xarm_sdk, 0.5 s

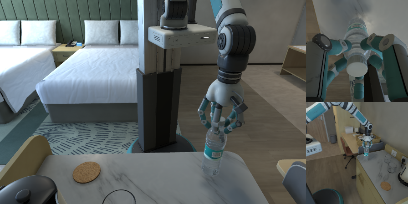R 686 -181 1011, 0 0 -100, -97 -23 0, 41, tips 0 -28 146, 25 -12 146, 21 20 146, -12 25 145, -26 -5 145. Camera 1043 -572 1362, -79 37 -48, 42 91 0
arm.set_servo_cartesian([685.6, -181.3, 1010.8, 179.9, -0.1, -76.9])
arm.set_gripper_position(218)
arm.move_thumb(0.0, -28.1, 145.7)
arm.move_index(25.5, -12.1, 145.8)
arm.move_middle(21.0, 20.3, 145.5)
arm.move_ring(-12.0, 24.9, 145.3)
arm.move_little(-25.5, -5.3, 145.0)

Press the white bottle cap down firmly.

arm.set_servo_cartesian([685.3, -180.7, 970.6, 179.6, 0.1, -54.3])
arm.set_gripper_position(443)
arm.move_thumb(0.0, -49.8, 146.8)
arm.move_index(48.0, -15.9, 146.8)
arm.move_middle(30.2, 40.6, 146.6)
arm.move_ring(-28.9, 40.9, 146.3)
arm.move_little(-47.1, -15.5, 146.1)
